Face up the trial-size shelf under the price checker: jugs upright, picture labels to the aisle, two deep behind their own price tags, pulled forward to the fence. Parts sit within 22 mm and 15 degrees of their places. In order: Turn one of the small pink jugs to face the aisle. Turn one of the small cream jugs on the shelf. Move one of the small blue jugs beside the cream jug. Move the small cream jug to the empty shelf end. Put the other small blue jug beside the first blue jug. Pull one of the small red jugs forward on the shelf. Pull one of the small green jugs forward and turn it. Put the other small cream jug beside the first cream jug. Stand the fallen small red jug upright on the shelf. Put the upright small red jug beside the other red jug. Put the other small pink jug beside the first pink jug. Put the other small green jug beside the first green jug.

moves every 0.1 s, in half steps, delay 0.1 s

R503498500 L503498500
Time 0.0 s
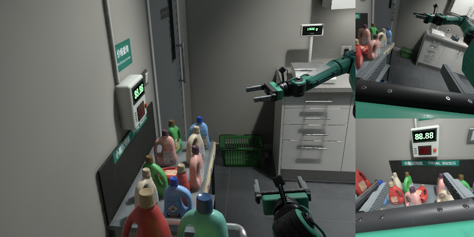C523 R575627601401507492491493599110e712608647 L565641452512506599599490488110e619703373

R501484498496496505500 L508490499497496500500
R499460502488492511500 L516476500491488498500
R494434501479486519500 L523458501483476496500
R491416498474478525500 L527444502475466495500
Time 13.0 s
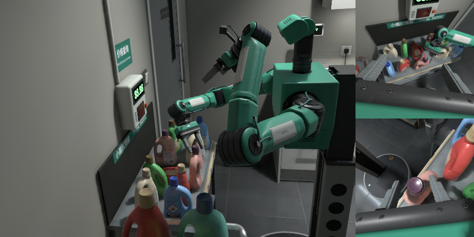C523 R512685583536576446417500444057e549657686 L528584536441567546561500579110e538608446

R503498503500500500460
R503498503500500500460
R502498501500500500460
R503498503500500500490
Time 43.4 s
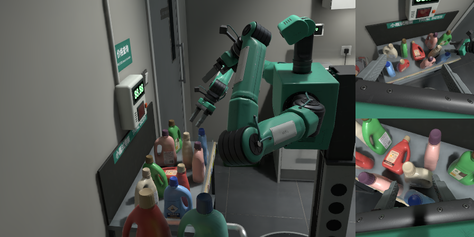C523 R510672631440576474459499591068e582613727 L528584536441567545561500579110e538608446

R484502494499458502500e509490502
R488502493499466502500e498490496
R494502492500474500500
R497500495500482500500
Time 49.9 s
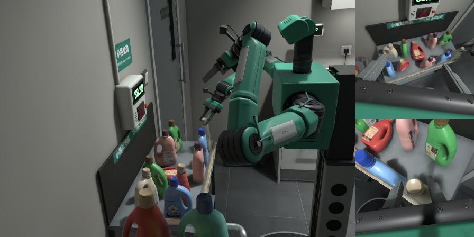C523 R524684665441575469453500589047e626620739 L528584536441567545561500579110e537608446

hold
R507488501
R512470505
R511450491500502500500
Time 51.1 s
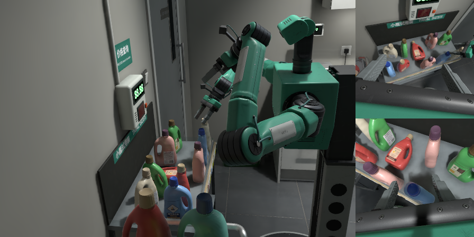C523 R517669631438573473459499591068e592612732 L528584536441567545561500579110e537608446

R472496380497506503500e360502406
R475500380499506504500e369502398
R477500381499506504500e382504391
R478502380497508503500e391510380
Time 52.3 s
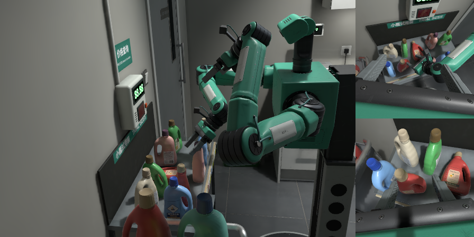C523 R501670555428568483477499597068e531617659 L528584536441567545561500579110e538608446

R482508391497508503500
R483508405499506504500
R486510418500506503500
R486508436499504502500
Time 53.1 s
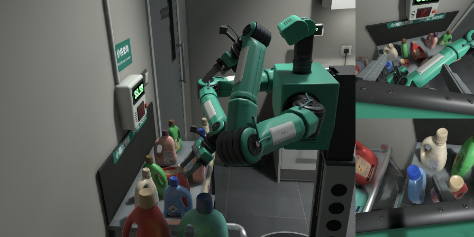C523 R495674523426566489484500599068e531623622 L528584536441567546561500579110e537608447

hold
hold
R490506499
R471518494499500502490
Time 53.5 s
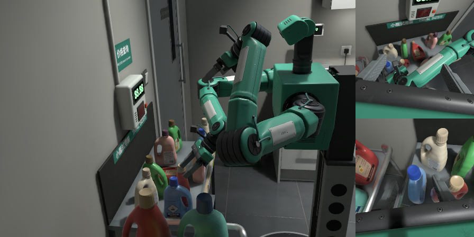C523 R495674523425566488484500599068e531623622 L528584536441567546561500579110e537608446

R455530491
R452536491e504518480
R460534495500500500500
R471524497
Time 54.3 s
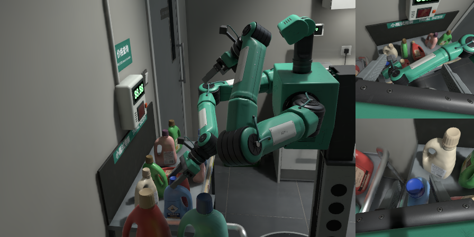C523 R482684521425565488484500599058e532628619 L528584536441567546561500579110e537608446

R502496501500500500460
R502498501500500500460
R502498501500500500467
hold
hold
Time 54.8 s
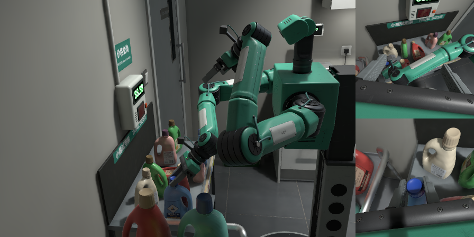C523 R482684521425565489484499599033e532628618 L528584536441567546561500579110e537608446

R500480503
R500460503
R496430499499496502500
R494406498499490502500
R485386496499484502500
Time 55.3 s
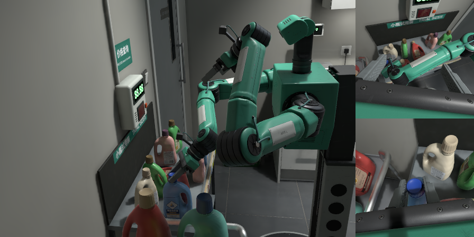C523 R481678521426566488483499599033e531625619 L528584536441567546561500579110e537608446

R478384495499478502500
R470384498497472503500
R468386504497464503500e498448543
R469392516497458503500
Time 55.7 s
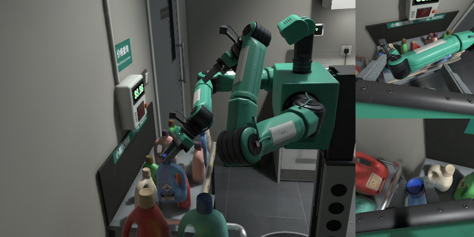C523 R476655519429566477469500595033e531614625 L528584536441567546561500579110e537608446

R474398531497456503500
R486410551497454503500
R498424568497454503500
R509442586499454504500
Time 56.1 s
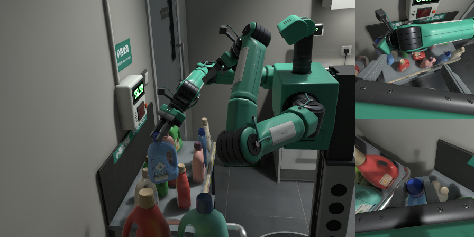C523 R471636525440566456441500581033e530607639 L528584536441567546561500579110e537608446

R519454599499458504500
R527468608499460502500
R533478611499464502500
R536486613499468502500
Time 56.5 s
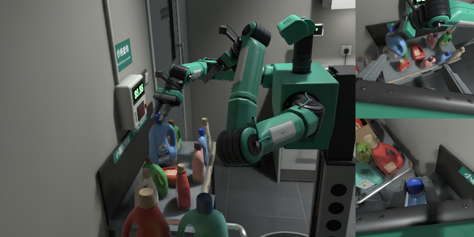C523 R473626544455566439419500559033e533609662 L528584536441567546561500579110e537608446

R537492612499470502500
R538496613500472500500e538534592
R539502616500476500500e543532588
R539506616499478502500e549540588
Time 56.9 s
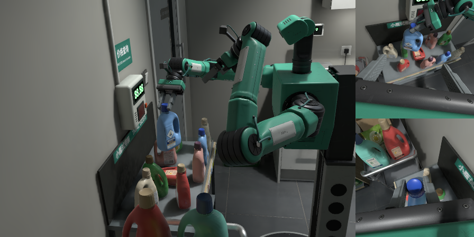C523 R480625570471566430408500538033e542617688 L528584536441567546561500579110e537608446

R539516616499478502500e553542583
R538524613500478500500e553542573
R540536609500480500500e556546567
R537548602500480500500
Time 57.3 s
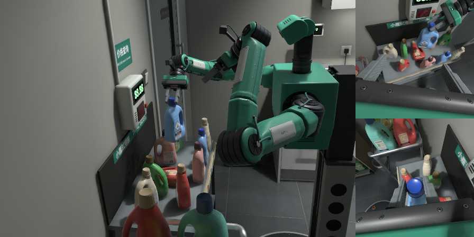C523 R487628591480565427403499526033e551623701 L528584536441567546561500579110e538608446

R537562599500480500500
R536574588501480498500
R534584581501480498500
R532592571500478500500
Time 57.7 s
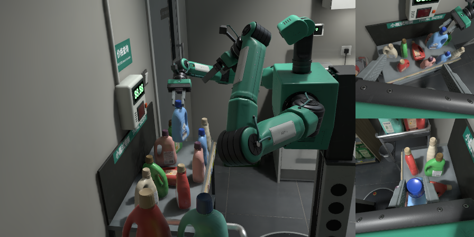C523 R494642613492566425400499510033e566636715 L528584536441567546561500579110e538608446

R528594563500480500500
R529598556501482498500
R528596547501482498500e535538514
R526590540500486500500e529534509
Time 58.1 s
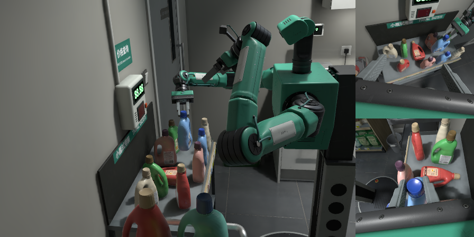C523 R499660624502566425400499497033e573643719 L528584536441567546561500579110e538608446

R523580532500488500500e523528506
R522564524e517522504
R518550515501496498500e512516502
R512536507
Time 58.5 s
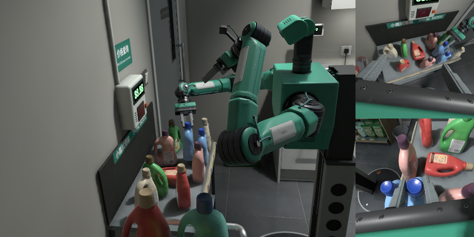C523 R504679632508566425401499488033e580650721 L528584536441567545561500579110e538608446

R506524502
R503510500
hold
R502496501
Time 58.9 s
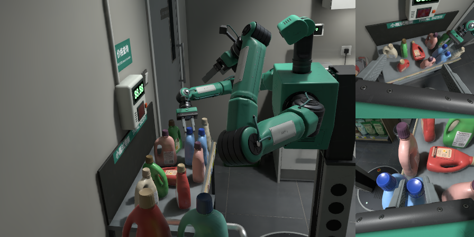C523 R505684632509566425401500488033e581652721 L528584536441567545561500579110e538608446

hold
hold
R503498500
R503500500
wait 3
R502496501
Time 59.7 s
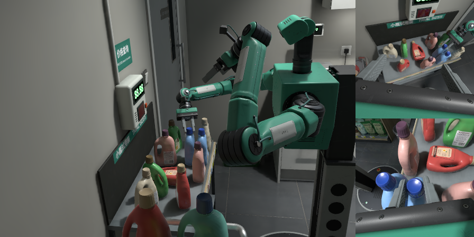C523 R505685632509566425401500488033e581652721 L528584536441567545561500579110e538608446

hold
hold
hold
R503498500500500500514
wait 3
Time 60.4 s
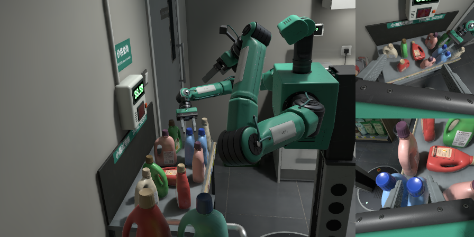C523 R505685632509566425401500488047e581652721 L528584536441567545561500579110e538608446

R502492501
R501474508
R502454504499502502500
R501440477500510500500
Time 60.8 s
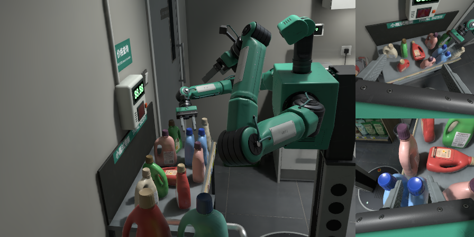C523 R505681633509566425401500488047e581651722 L528584536441567545561500579110e538608446

R500442440500518500500
R497454407500526500500
R498474387500530500521
R495484378498530499500
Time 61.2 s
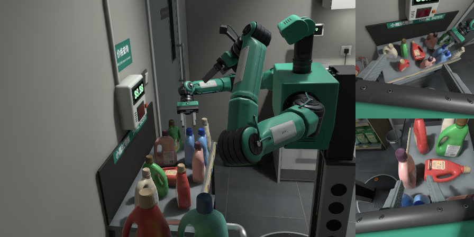C523 R504671616496566425400500505053e576648719 L528584536441567545561500579110e538608446

R494492380498530499500
R491498380500530500500
R489504379500530500500
R488506378500528500500
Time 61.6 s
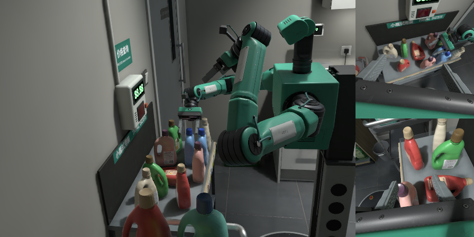C523 R502670591480566427403500526068e563648709 L528584536441567545561500579110e537608446

R488508378500528500500
R488508386500526500500
R489508394500524500500
R493508408500520500500
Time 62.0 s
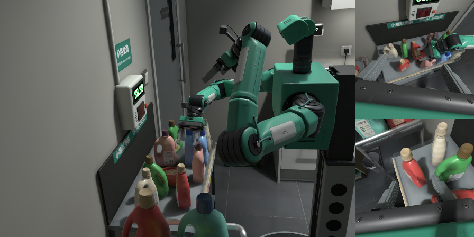C523 R499672567468566432410500543068e549650691 L528584536441567545561500579110e537608446

R496506427499516502500
R498504446500512503500e474508444
R500502463502508501500
hold
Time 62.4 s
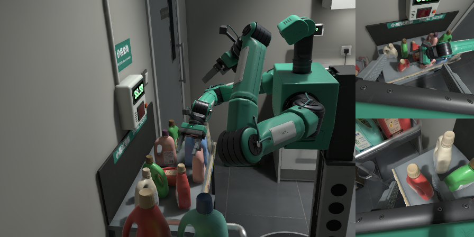C523 R498673554461566435414500551068e543652680 L528584536441567546561500579110e537608446

R501498496500502500500
hold
R503498503
hold
R503500500
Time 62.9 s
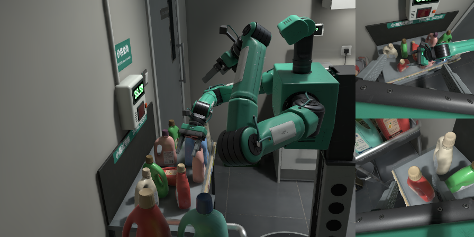C523 R498673554461566436414500552068e543652679 L528584536441567546561500579110e537608446

R495512488
R486528473498500499490
R481538461
R478542458
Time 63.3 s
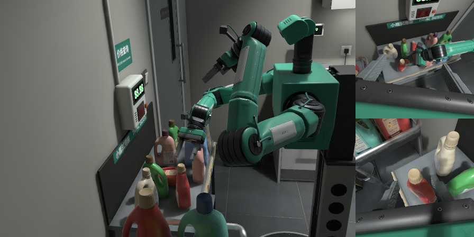C523 R495678549461566435414501552058e542655674 L528584536441567545561500579110e537608446

R481536463
R485526474
R492512488
R500502497
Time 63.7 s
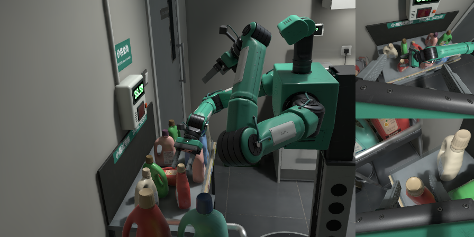C523 R492685542461566435414500552058e541658667 L528584536441567546561500579110e537608446

hold
R503498503499500502460
R502498501499500502460
R502498501500500500460
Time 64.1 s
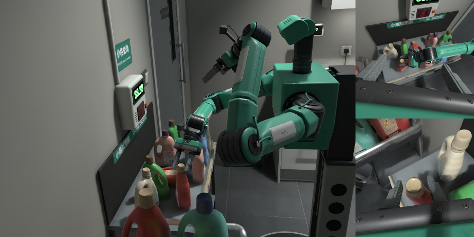C523 R492685542461565435414500552033e541659667 L528584536441567546561500579110e537608446

R503498503500500500490
R503498503500500500490
R503498503500500500490
hold
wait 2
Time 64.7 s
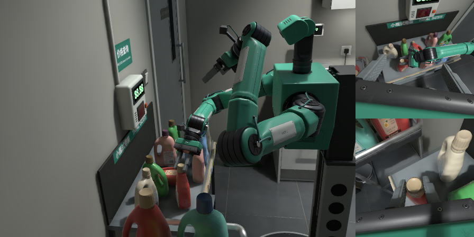C523 R492685542461565435414500551033e541659667 L528584536441567546561500579110e537608446

hold
R503480497500504500500
R503466487501510498500
R505458463500522500500
R510466441499534502500
R514482423499540502500
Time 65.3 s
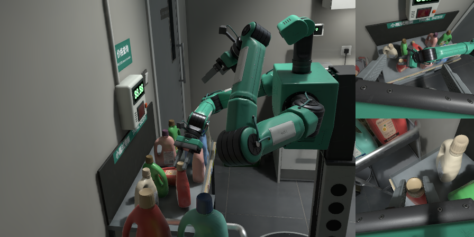C523 R491680538454566441421499561033e538658658 L528584536441567545561500579110e537608446

R516496422498538499500
R520512436498526499500e499514413
R523520454498516499500e503514440
R517524480
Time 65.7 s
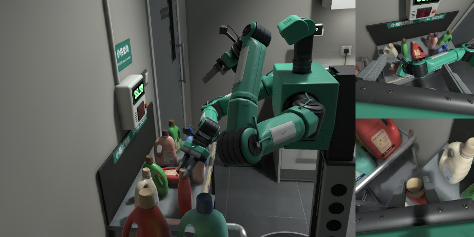C523 R494681522442566452436500577033e538661640 L528584535441567546561500579110e537608446

R511522493500502500500
R504512501
hold
hold
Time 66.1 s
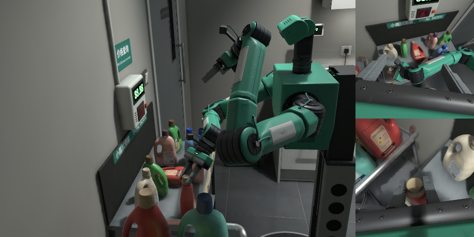C523 R496684521440565453438500578033e538663638 L528584536441567546561500579110e537608446

hold
R502496501500500500500
hold
hold
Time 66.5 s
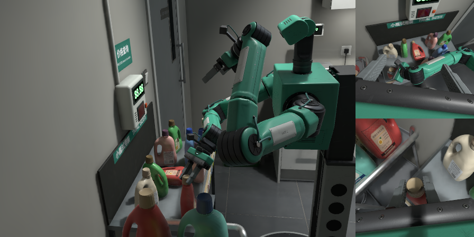C523 R496684521440565453438500578033e538663638 L528584536441567546561500579110e537608446

hold
hold
R503494503
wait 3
R503498503500500500514
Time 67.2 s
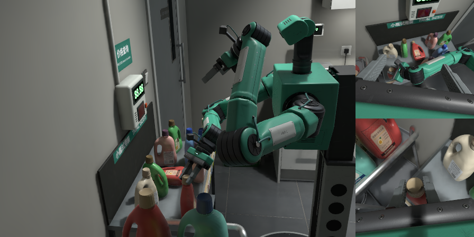C523 R496684521440565453438500578033e538663638 L528584536441567546561500579110e537608446

hold
hold
hold
R503496503
R506484505
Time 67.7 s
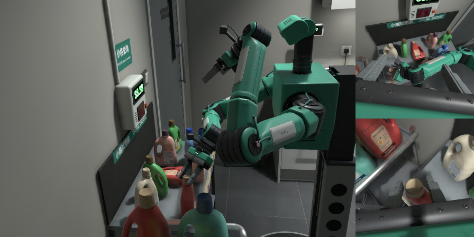C523 R496684521440565453438500578047e538663639 L528584536441567546561500579110e537608446

R509466511500502500500
R506448524500510500500
R498440540500520500500
R480450559500532500500
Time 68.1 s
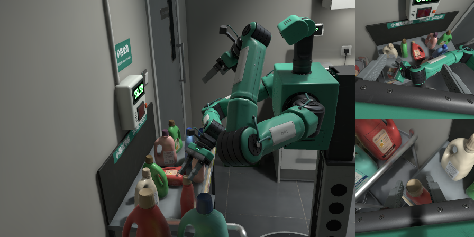C523 R497676524438565456442500581047e537660640 L528584536441567546561500579110e537608446

R462468570501542498521e487466513
R450484578501548498500e481444520
R445490582500548500500e478430523
R442496585500548500500e484440526
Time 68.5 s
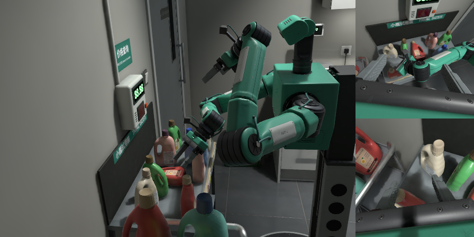C523 R490671536430566473464500593068e535653643 L528584536441567546561500579110e537608446

R442500585500546500500e489452519
R446504580501540498500e492458516
R448508574501536498500e493460515
R456508565500532500500e494462510
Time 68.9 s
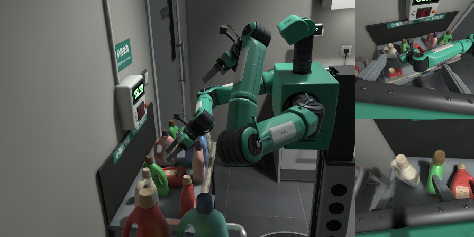C523 R477671553425566496496501600068e532642648 L528584536441567546561500579110e537608446

R464508553500526500500e496476505
R473508542500520500500
R482508531500516500500
R492504519502510501500
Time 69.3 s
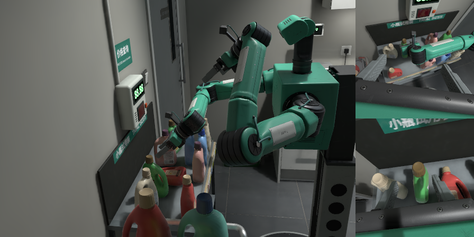C523 R468674565426566512516501599068e531638650 L528584536441567546561500579110e537608446

hold
R503496503500500500500
hold
R499500502
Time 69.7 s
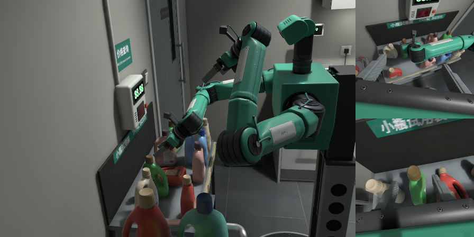C523 R467674567426566515519500598068e531638650 L528584536441567546561500579110e537608446

R483512502
R465524505500500500490
R454532508
R454534508
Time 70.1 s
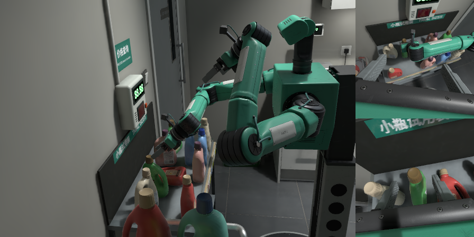C523 R462677567426566515519500598058e531639648 L528584536441567546561500579110e537608446

R465530507
R476522506e499500492
Re498492496
hold
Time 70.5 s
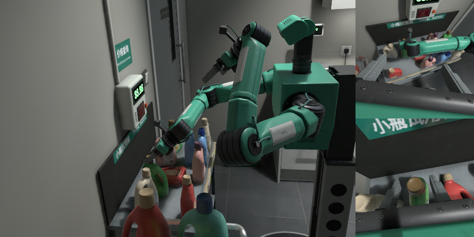C523 R454684568426566515519500598058e531640647 L528584536441567546561500579110e537608446

R503498503
R502498501500500500460
R502498501500500500460
R503498500500500500460
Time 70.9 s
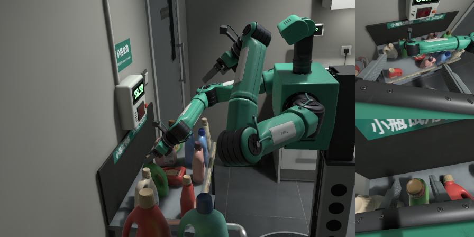C523 R454684568426566515519500598057e531640647 L528584536441567546561500579110e537608446

R503498503500500500465
hold
hold
R507482501500494500500
R513466497499486502500
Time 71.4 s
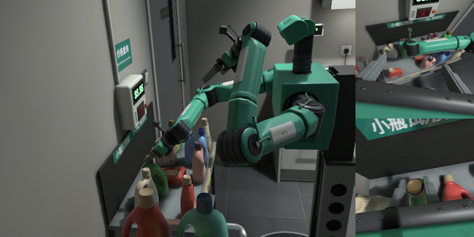C523 R454684568426566515519500598033e531640647 L528584536441567546561500579110e537608446

R520448491499474502500
R533442486499462502500
R543440483499452502500
R549448481499444502500e509470565
